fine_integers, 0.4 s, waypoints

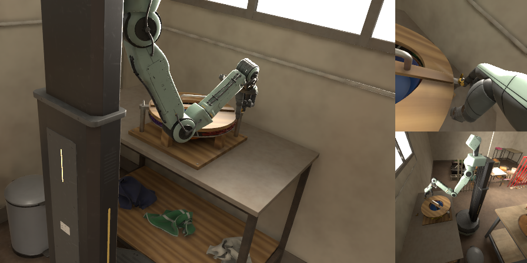R 637 -121 171, 1 -1 -100, 97 26 1, 43, tips 20 19 149, 16 109 149, 8 53 89, -13 48 80. Base. Camera -691 -757 777, 76 48 -45, 58 -80 13
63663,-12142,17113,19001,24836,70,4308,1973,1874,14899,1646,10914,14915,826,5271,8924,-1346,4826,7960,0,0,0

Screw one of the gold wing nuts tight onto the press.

62185,-11079,16873,18339,25501,-10,2728,1969,1892,14899,2441,5962,14111,823,5263,8898,-1346,4841,7938,-12,0,14
